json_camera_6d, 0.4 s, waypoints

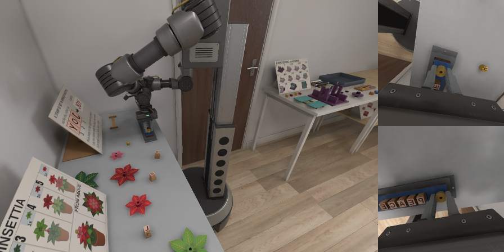R -311 -74 1199, -1 84 54, -43 -49 76, 23. L -236 21 1049, -1 84 54, -90 23 -38, 23. Base. Camera 1441, 1 -84 -54
{"right": {"position": [-0.311, -0.074, 1.199], "rotation": [-0.903, 0.224, -0.366, -0.429, -0.493, 0.757], "gripper": 0.023}, "left": {"position": [-0.236, 0.021, 1.049], "rotation": [0.441, 0.488, -0.753, -0.898, 0.232, -0.375], "gripper": 0.023}, "base": [0.000, 0.000, 0.000]}

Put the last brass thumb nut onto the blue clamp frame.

{"right": {"position": [-0.311, -0.069, 1.202], "rotation": [-0.911, 0.215, -0.352, -0.413, -0.496, 0.764], "gripper": 0.000}, "left": {"position": [-0.237, 0.026, 1.052], "rotation": [0.425, 0.492, -0.760, -0.905, 0.223, -0.361], "gripper": 0.000}, "base": [0.000, 0.000, 0.001]}
